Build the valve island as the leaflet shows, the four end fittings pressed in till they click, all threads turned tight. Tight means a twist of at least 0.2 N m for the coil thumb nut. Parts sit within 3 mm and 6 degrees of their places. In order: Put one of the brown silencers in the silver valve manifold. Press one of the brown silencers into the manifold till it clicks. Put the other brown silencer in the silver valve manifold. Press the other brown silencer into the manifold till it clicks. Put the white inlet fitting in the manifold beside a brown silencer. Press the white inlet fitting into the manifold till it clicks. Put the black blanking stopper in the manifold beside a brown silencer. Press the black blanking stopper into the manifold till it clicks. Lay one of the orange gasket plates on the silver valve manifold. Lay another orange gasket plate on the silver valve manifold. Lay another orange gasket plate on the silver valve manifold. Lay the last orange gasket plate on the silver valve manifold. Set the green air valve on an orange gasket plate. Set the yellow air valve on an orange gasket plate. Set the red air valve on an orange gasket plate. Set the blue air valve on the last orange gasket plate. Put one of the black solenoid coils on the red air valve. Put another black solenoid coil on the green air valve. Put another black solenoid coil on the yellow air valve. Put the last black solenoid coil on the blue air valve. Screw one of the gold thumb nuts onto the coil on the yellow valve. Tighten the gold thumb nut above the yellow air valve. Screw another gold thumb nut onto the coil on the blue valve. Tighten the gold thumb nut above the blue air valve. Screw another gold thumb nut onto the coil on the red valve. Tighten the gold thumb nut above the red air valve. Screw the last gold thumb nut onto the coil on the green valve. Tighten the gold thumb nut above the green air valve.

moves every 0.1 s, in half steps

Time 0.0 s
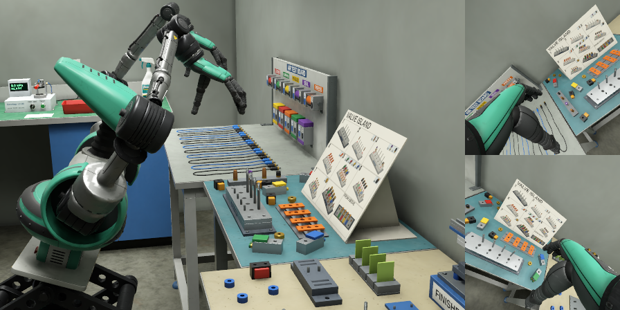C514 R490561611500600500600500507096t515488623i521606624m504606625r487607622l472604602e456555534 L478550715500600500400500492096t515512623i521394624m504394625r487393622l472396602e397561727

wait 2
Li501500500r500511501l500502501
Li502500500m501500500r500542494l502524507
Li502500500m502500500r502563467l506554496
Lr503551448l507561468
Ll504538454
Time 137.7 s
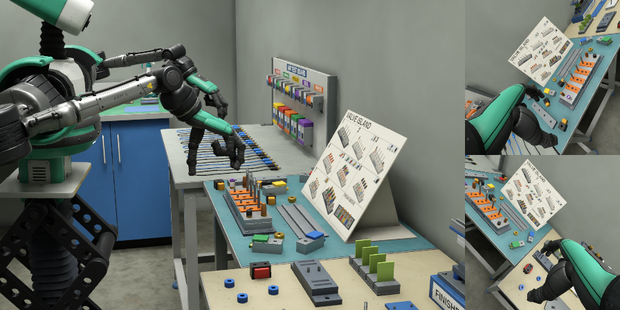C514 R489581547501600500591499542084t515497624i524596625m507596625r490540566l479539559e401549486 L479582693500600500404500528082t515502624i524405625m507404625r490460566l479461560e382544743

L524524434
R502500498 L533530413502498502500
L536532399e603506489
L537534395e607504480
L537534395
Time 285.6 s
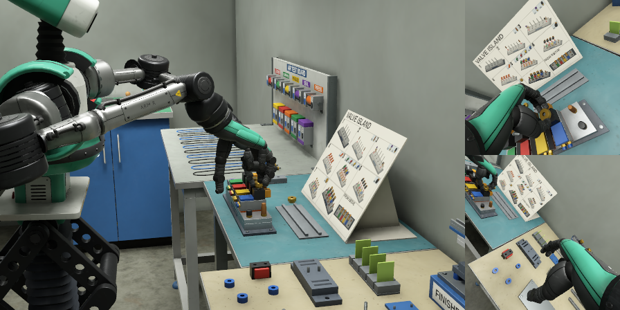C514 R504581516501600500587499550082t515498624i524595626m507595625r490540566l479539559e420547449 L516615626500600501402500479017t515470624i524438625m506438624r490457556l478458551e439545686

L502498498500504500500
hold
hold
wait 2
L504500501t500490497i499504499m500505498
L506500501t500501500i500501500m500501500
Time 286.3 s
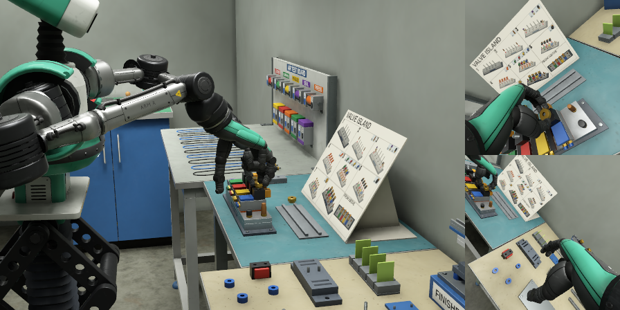C514 R504581516501600500587500550082t515498624i524595626m507595625r490540566l479539559e420547449 L516615626500600500401500484017t515470624i524438625m506438625r490457556l478458551e438545686

L510500502i500499500m500499500
L512500503t500501500i500498500m500498500
L514500503i500496500m500497500
L513502505t500499499i500496500m500496500
L513502515t501500499i500493500m500493500r500500503l501502502
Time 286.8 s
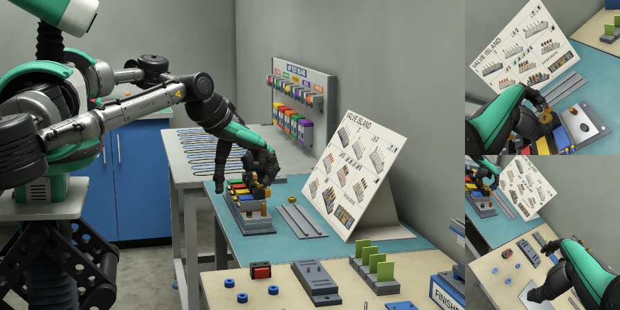C514 R504581516501600500587499550082t515498624i524595626m507595625r490540566l479539559e420547449 L518614626500600500401501485028t515479625i524436625m506436625r490457556l478458551e439545686

L513502523r500501504l501503503
L521502527r500502507l500502505
L528502520t498492499i500498501e508494493
L533502507t499489499r500500504l500500502
L533500491t502487499m500499501r500500502l501500502
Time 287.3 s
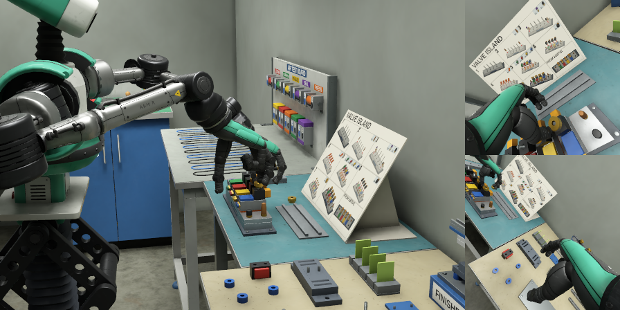C514 R504581516501600500587499550082t515498624i524595626m507595625r490540566l479539559e420547449 L522615630500600501401500484041t512485624i524429625m506429625r490459563l478461556e440544685

L523500476t504488499r500500502
L511500468t506491499
L495502466t507497500r500501502l500500502
L482502472t506502501
L475500484t503504501
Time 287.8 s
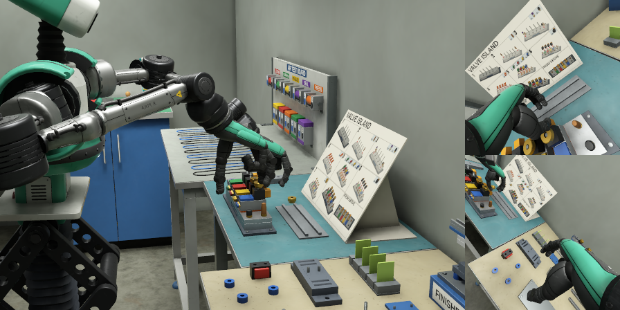C514 R504581516501600500587500550082t515498624i524595626m507595625r490540566l479539559e420547449 L525615624500600501401501484026t517470623i524429626m506428626r490460566l479461559e444545682

L470502498t501506501
L473500513t499506501
L477502522t496508502
L491502531t494508502
L503502535t491506501
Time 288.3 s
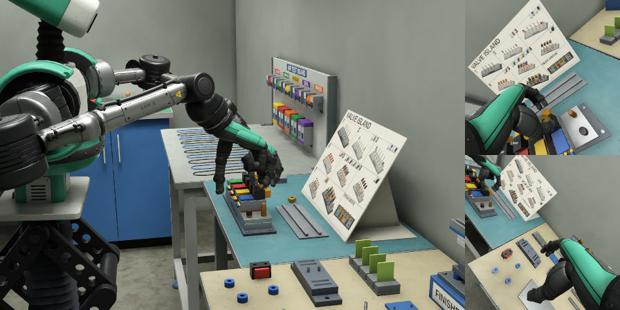C514 R504581516501600500587499550082t515498624i524595626m507595625r490540566l479539559e420547449 L519615625501600500401501484036t522479625i524429626m506428626r490460566l479461559e440545685

L517502534t490502500
L528502524t490496499e502494498
L533500507t494492498
L530498492t498490498
L521498478t502491499
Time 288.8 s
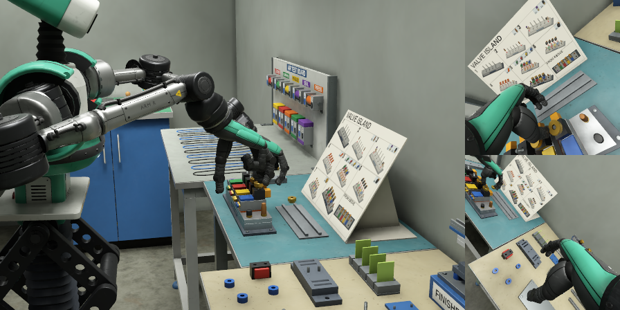C514 R504581517501600500587500550082t515498624i524595626m507595625r490540566l479539559e420547449 L524615630500600500401500484039t509482624i524429626m506428626r490460566l479461559e441545684

L511498470t505493500
L497498467t508495500
L484500470t510500501
L473502482t509505501
L469504493t507509502
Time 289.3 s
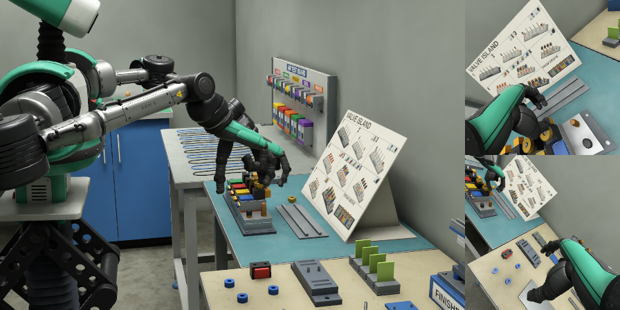C514 R504581516501600500587500550082t515498624i524595626m507595625r490540566l479539559e420547449 L524615624501600500401501484024t516468622i524429626m506428626r490460566l479461559e443545682

L469504510t503511502
L475504521t499512502
L489502532t496511502e480494518
L501502535t493508501e485494513
L516502532t492503501e492496507
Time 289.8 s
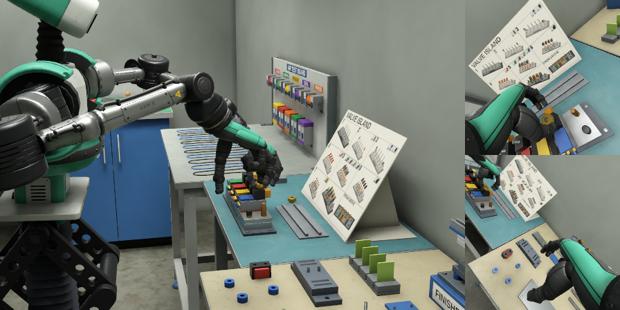C514 R504581516501600500587499550082t515498624i524595626m507595625r490540566l479539559e420547449 L519615627500600500401500484041t521485625i524429626m506428626r490460566l479461559e439544686

L526502522t492498500
L531500507t493493499
L532500493t496489499
L525498479t501488499
L515498470498500500500t506487499
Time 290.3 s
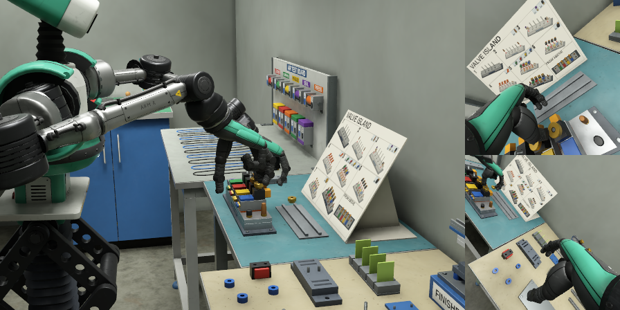C514 R504581517501600500587500550082t515498624i524595626m507595625r490540566l479539559e420547449 L525615629500600501401500484040t505483624i524429626m506428626r490460566l479461559e442545684

L499498465t510490500
L485500466t512495500
L472502478t511502501
L467502493t508507502
L469502510t504510502
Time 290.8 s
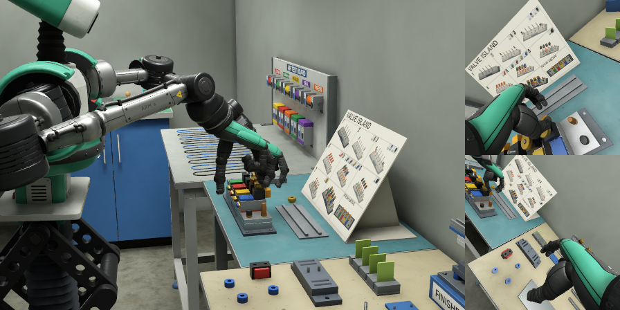C514 R504581516501600500587500550082t515498624i524595626m507595625r490540566l479539559e420547449 L522615623500600500401500484025t519468623i524429626m506428626r490460566l479461559e442545683

L477502522t500511502
L486502519t496510502e485494513
Lt493508501e495492503
Lt491505500
Lt492501500
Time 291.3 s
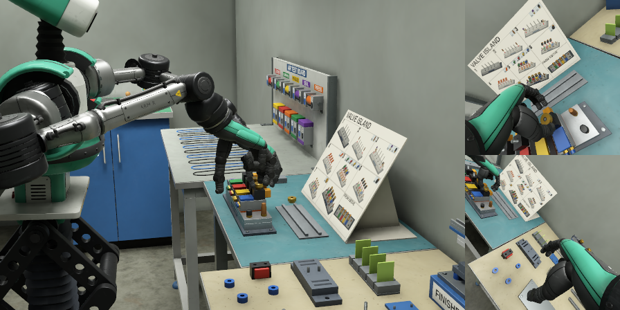C514 R504581516501600500587500550082t515498624i524595626m507595625r490540566l479539559e420546449 L519615626500600500401500484038t519482625i524429626m506428626r490460566l479461559e440544685

hold
Lt496497500
Lt498496499
L502500502t499495499
Lt500495499
Lt500494499
Lt500493499
Lt500492499
Lt500492499
L505498507t500491499
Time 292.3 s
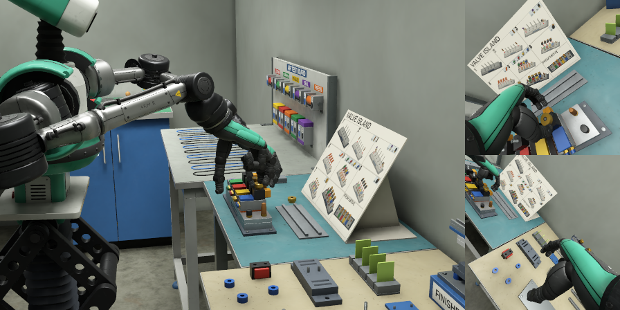C514 R504581516501600500587499550082t515498624i524595626m507595625r490540566l479539559e420546449 L519615626500600500401500484038t514482625i524429626m506428626r490460566l479461559e440544685

L508498520t501491499
L515498526t500490499
L526498524t500488499
L532498511t501487498
L534500495
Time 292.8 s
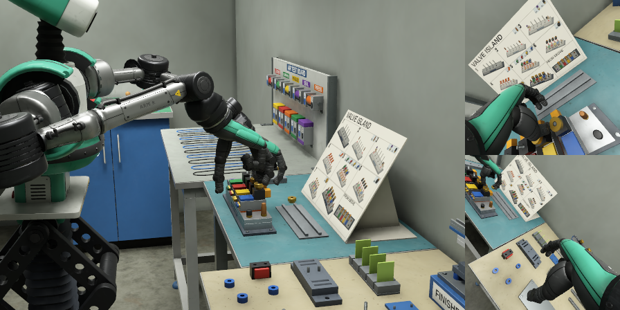C514 R504581517501600500587500550082t515498624i524595626m507595625r490540566l479539559e420546449 L523615631500600500401500484031t512474624i524429626m506428626r490460566l479461559e439545686

L525500479t504492499
L514500472t503499500
L500498471t502503501
L489500475t500507501
L479500481t499508501
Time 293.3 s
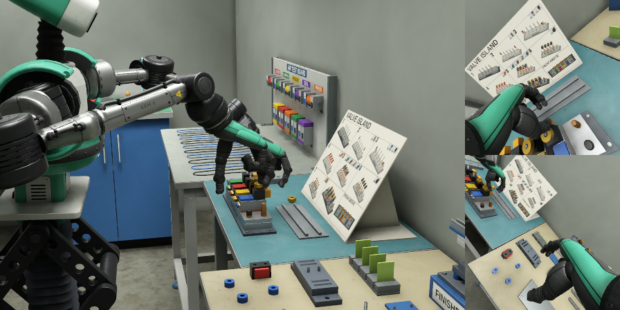C514 R504581516501600500587500550082t515498624i524595626m507595625r490540566l479539559e420546449 L525615624500600500401500484027t516471623i524429626m506428626r490460566l479461559e443545682

L473500492t499508501
L471502504t498510502
L472502518t496512502e479494520
L473502523t494512501e482492517
L472502516t492509500
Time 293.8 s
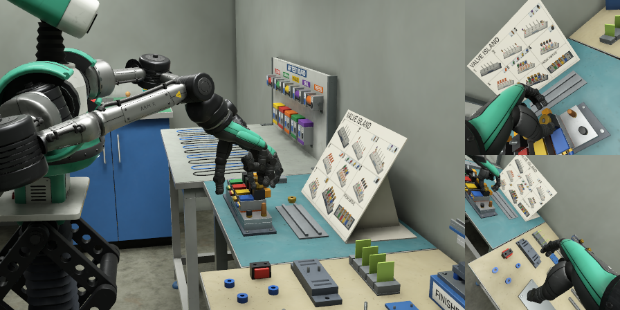C514 R504581516501600500587500550082t515498624i524595626m507595625r490540566l479539559e420547449 L519615625500600500401500484037t519481625i524429626m506428626r490460566l479461559e440544685

L478500508500482500500
L487500501500452500500t499497500
L497500497500428500500t502495500
L501498496500418500500t502494500e550506449
L500500498500416500500
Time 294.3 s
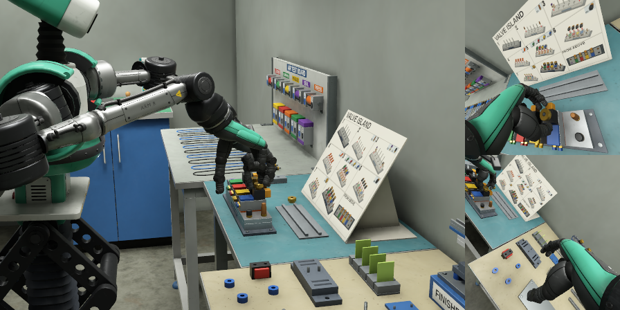C514 R504581516501600500587500550082t515498624i524595626m507595625r490540566l479539559e420547449 L516616626500600499417500445036t514480625i524429626m506428626r490460566l479461559e445546680

L500498500500414500500
L498500502500432502500
L498498500502464502500
hold
L500500500
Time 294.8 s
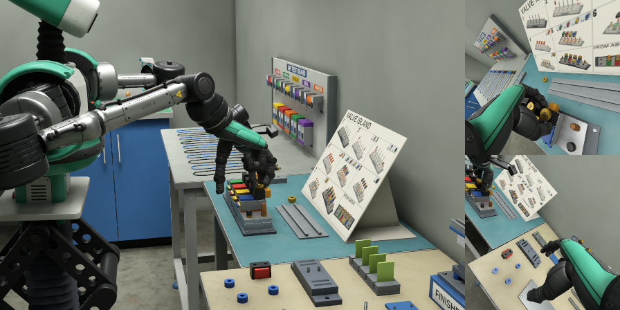C514 R504581516501600500587500550082t515498624i524595626m507595625r490540566l479539559e420547449 L516615626500600500449500414034t514478625i524429626m506428626r490460566l479461559e452549671

hold
hold
hold
L502490500500532500500e485482523
L504484501500564500500e468474544
L502486502500582500500e453478559
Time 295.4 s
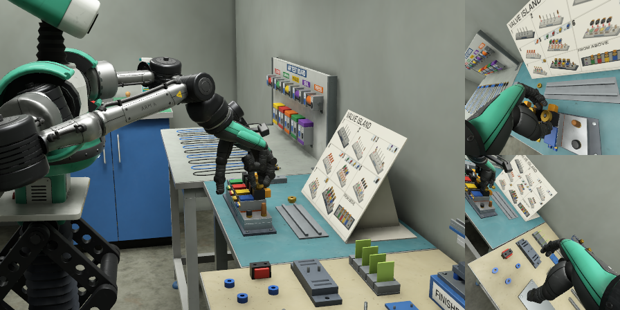C514 R504581516500600500587500550082t515498624i524595626m507595625r490540566l479539559e420547449 L517614626500600500433500426034t514478625i524429626m506428626r490460566l479461559e450546675

L500494502500584500500e449488559
L500508500500584500500
L502516502498580500500
L508512518498552500500
L517506534e475496521
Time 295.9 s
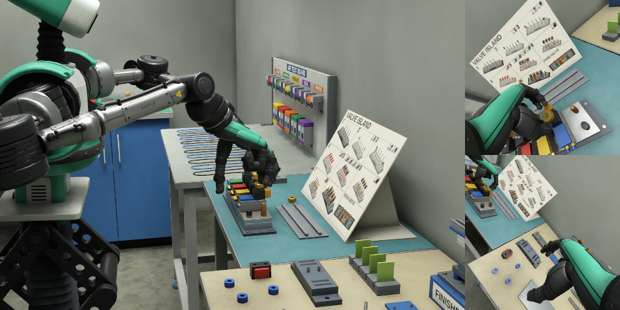C514 R504581516501600500587500550082t515498624i524595626m507595625r490540566l479539559e420547449 L518615628500600500401500484035t515479625i524429626m506428626r490460566l479461559e439545686

L529502535500504500500e498494502
L538500522
L537500498
L529500478
L517498467
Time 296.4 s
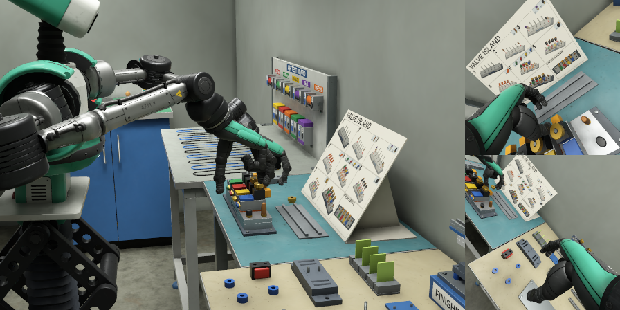C514 R504581516501600500587500550082t515498624i524595626m507595625r490540566l479539559e420547449 L526616630500600500401500484033t511477624i524429626m506428626r490460566l479461559e441545684

L507500467t503501500
L495500466t506502500
L482502472
L471502482t506506501
L466502495t503509502
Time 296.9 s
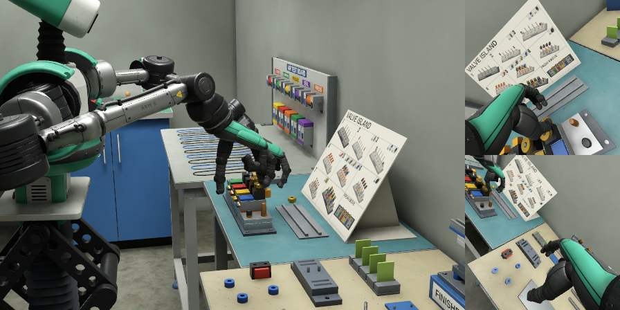C514 R504581516500600500587500550082t515498624i524595626m507595625r490540566l479539559e420547449 L524615624500600500401500485028t519472623i524429626m506428626r490460566l479461559e443545682

L467502509t500510502
L471504520t497510502e480494518
L473504519t495509501
L473502511t491508500
L481500504t492503499
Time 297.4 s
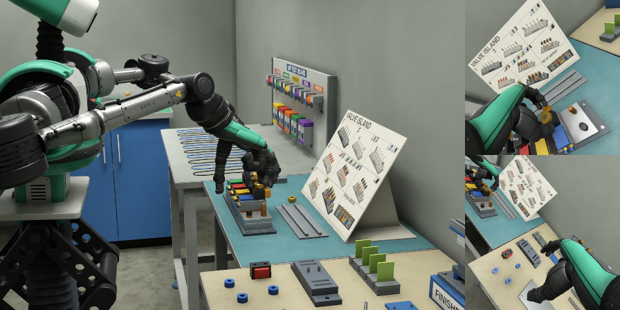C514 R504581516501600500587500550082t515498624i524595626m507595625r490540566l479539559e420546449 L517616626500600500401500484040t516483625i524429626m506428626r490460566l479461559e439545686

Lt497497499
Lt500495500
L500500498t501495500
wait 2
Lt500499500
hold
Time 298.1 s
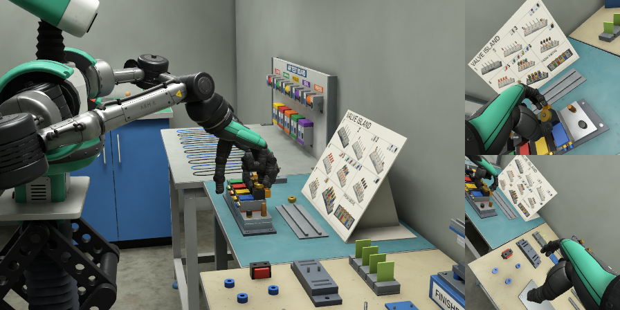C514 R504581516501600500587500550082t515498624i524595626m507595625r490540566l479539559e420546449 L517616626500600500401500484035t515478625i524429626m506428626r490460566l479461559e439545686

hold
hold
hold
L498500500
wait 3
L498500500t500494500i500507500m500506500
L496498501500498500500
Li500507500m500506500
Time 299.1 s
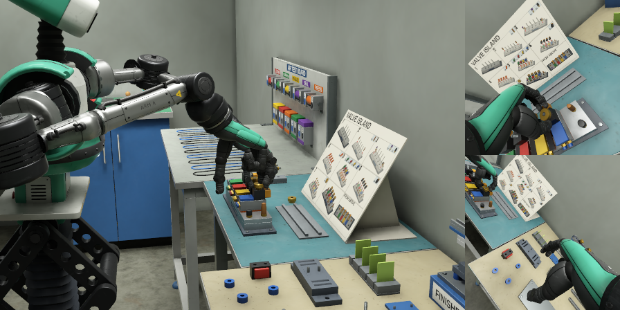C514 R504581516501600500587500550082t515498624i524595626m507595625r490540566l479539559e420546449 L516616626500600500401500483024t515473625i524435626m506434626r490460566l479461559e439545686

Lt500495500i500507500m500506500
L500500500t500495500i500507500m500506500
L500500500500506500500t500500499i500502499m500506499
L500502500500536500500t500497499i499505498m500502499
L498502498500568500500t501487496i498509497m500505497r500499498l500500499
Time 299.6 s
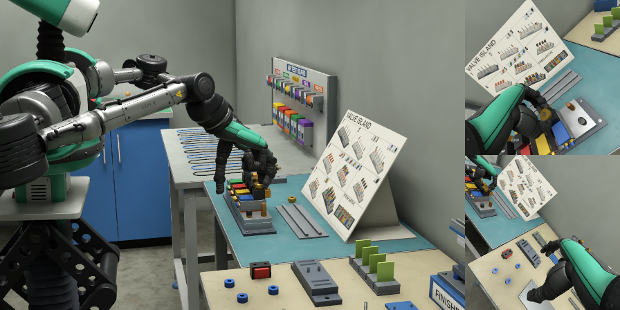C514 R504581516501600500587500550082t515498624i524595626m507595625r490540566l479539559e420546449 L516616626500600500400500492019t515473624i524437626m506439626r490460566l479461559e437545687

L498500498500586500500t502477493i498514496m499509496r500500497l501500498e468488524
L498500498500588502500t502471490i497517495m499512495r500500497l501500497
L498500498500584502500i497517494r500500497
L499500496500580500500r500500497l501500497
L499500496498580498500t500473490r500500497
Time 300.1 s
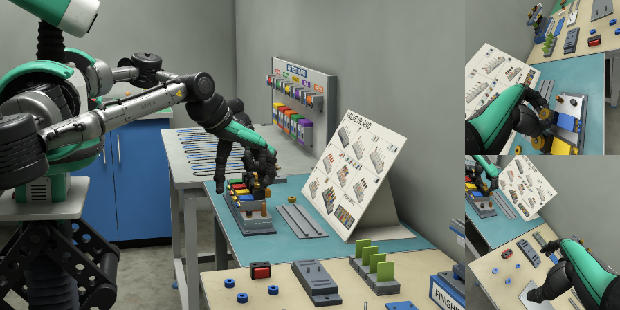C514 R504581516501600500587500550082t515498624i524595626m507595625r490540566l479539559e420547449 L516616626500600501423499564015t518470625i525439626m505441625r490460562l479461555e433544690

L499500496498582500500t499473489r500500497l500500498e512544490
L497500495500586500500t497473490m501509496r500500497l500500498
L495500495500590500500
L493500494500592502500t493473490m501508496r500499498l500499498
L493500494500594502500
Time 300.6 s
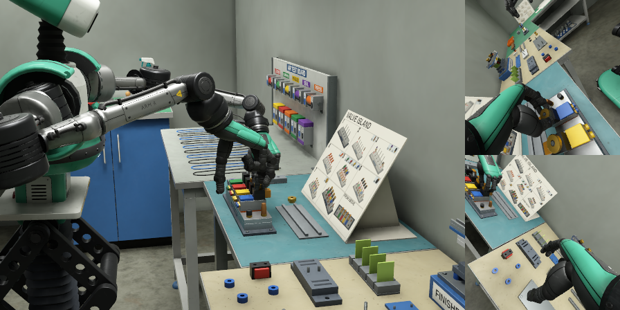C514 R504581516501600500587500550082t515498624i524595626m507595625r490540566l479539559e420547449 L516616625500600500486500599014t522470625i525440626m506441625r491460558l479460552e440553685

L495500497500594500500t490473489r499499498
L498500498500594500500t489473489i497512495m500510495r499499499l500499499e565504426
L498500498502596500500
L503498497502594500500t486475490i498508497m499511495r500499499l500499499
L505498495502580500500t495476490i498511496m499513494r500499499l500499499e551490415
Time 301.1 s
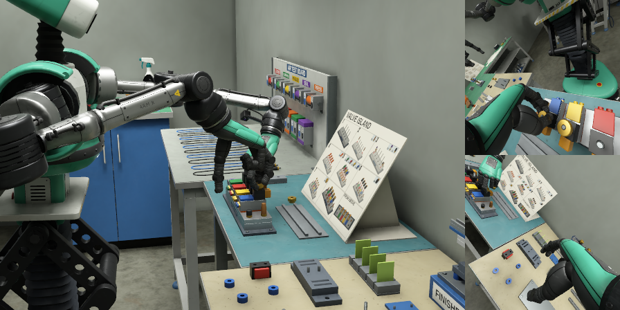C514 R503580517501600500587499550082t515498624i524595626m507595625r490540566l479539559e420547449 L514616626500600499561501579004t525462623i523447623m506440625r490458557l478459551e454555667

L506498493502548500500
L508496491
Lt492489495i498508497m500512495r500499500
hold
Lt494490496
Lt493495498i499504498m500507496r500500501l500500501
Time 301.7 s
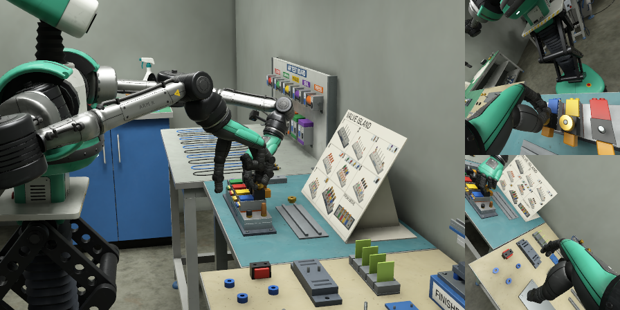C514 R503580517501600500587499550082t515498624i524595626m507595625r490540566l479539559e420547449 L514616626499600499571501570000t527452619i523449623m506443625r490457556l478458550e457554661

Lt491509503i500493501m500498499r500501504l501501503
Lt489521505i502484502m500490501r500502508l500501505
Lt488524506i502483502m500488501r500501505l501502507
Lt486528506i500489501m500490501
Lt481527504m500496500r500500502l500501504
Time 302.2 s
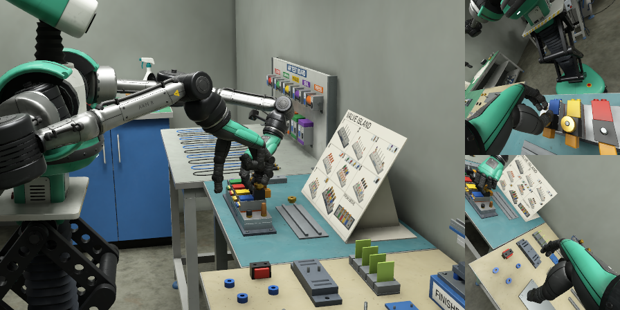C514 R503580516501600500587499550082t515498624i524595626m507595625r490540566l479539559e420547449 L514616625499600499571501570014t528460621i524432625m506431625r490459563l479461558e457554661

Lt479529503i499499500l500500502
Lt477530503r500500502l500500501
Lt477533503r500500502
Lt475535502
Lt472535501r500501501
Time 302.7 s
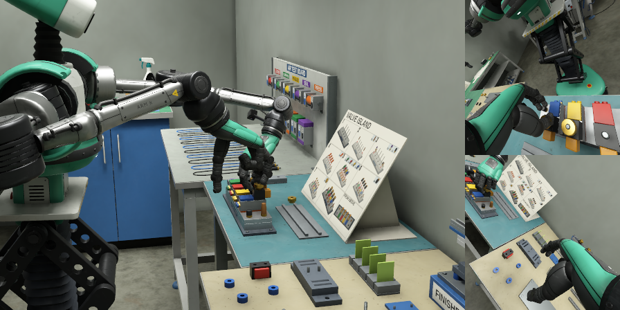C514 R503580516501600500587499550082t515498624i524595626m507595625r490540566l479539559e420547449 L513615625499600499571501571018t526464621i524431625m506431625r490459566l478461559e457554662

L520502504502498498500t470535500
L522502505502468498500t468536499
L526504503501430496500t466535498
L525504505501402496500t467535497e449496583
L525506507500394498500t468533496e439490583
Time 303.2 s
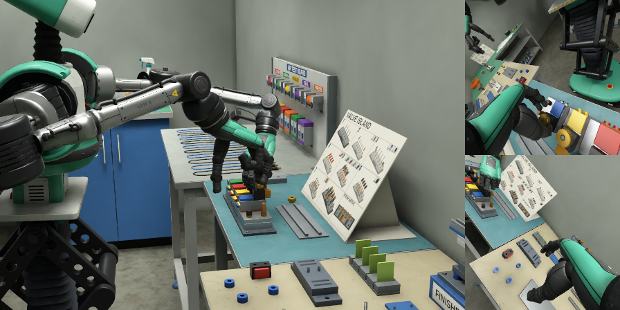C514 R503580516501600500587499550082t515498624i524595626m507595625r490540566l479539559e420547449 L515615625501600500529499596045t502491623i524431625m506431625r490460566l479461559e450554673

L519504506500392500500t482515497e437486576
L505502503500392500500t512485503e432482571
L496496501498398498500t519478504
L494494501498404498500t517481502e452460541
L496498501498424500500t510490500
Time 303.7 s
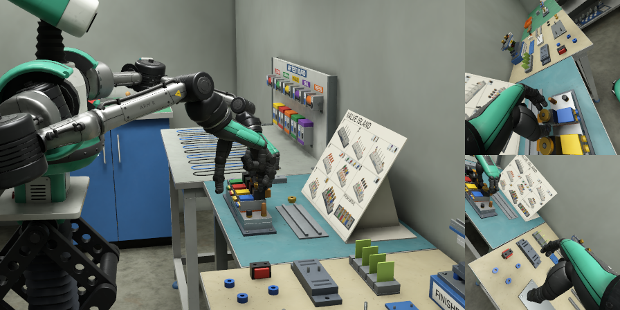C514 R504580516501600500587499550082t515498624i524595626m507595625r490540566l479539559e420546449 L516616625500600500445500584031t512477624i524431625m506431625r490460566l479461559e436548688

L502496500498458500500t505496500
Lt502499500
hold
hold
hold
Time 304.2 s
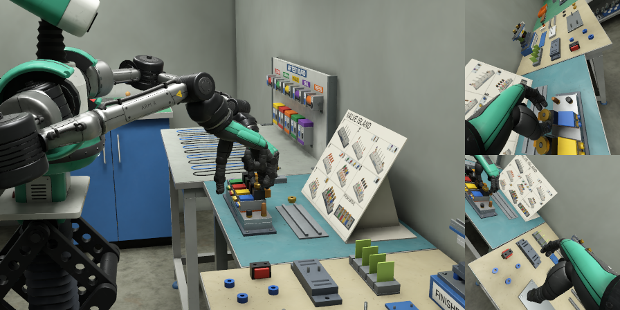C514 R504581516501600500587500550082t515498624i524595626m507595625r490540566l479539559e420546449 L516616625500600500436500577029t515475624i524431625m506431625r490460566l479461559e434546690

hold
hold
L500500502t500495500i500505500m500505500
L500498502
L500498502t500495500i500505500m500505500
Lt500501500i500506500m500505500
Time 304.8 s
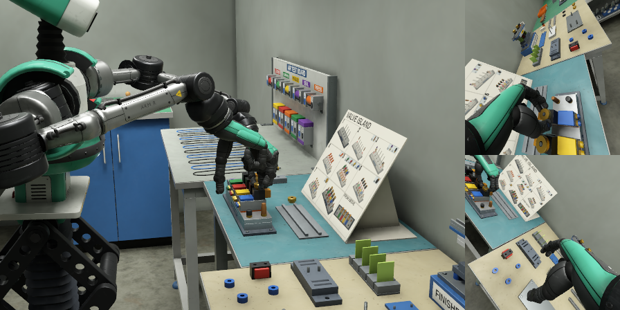C514 R504581516501600500587500550082t515498624i524595626m507595625r490540566l479539559e420546449 L516615626500600500436500577021t515472625i524436626m506435625r490460566l479461559e434546690

Lt500501500m500505500
L500500500t500493498i500503499m500503499
Lt502479494i499507497m500507496r500500498l500500498
L498500502500506500500t503467487i498512494m499512493r500500497l501500497
L498500500500532500500t504466486i497515494m499514493r500500497
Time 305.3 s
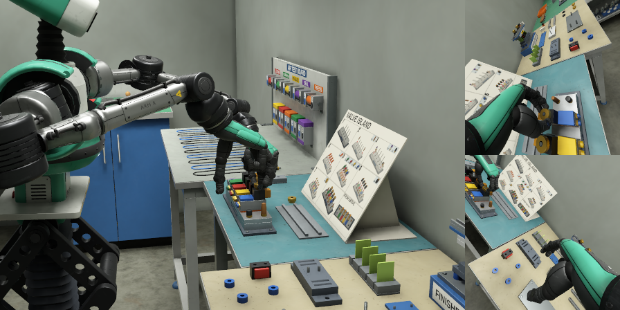C514 R504581516501600500587500550082t515498624i524595626m507595625r490540566l479539559e420546449 L516616626500600500437500578017t516469624i524438625m506437625r490460564l479461558e434546690

L500500498502564500500t503468486i497516494m499515493r500500497l501499497e525520481
L500500498500582500500r500500497
L499500496500586500500t500469487r500500497l500500498
L497498495500586500500t497470487r500500497l500500498
L497498497500588500500e558512439
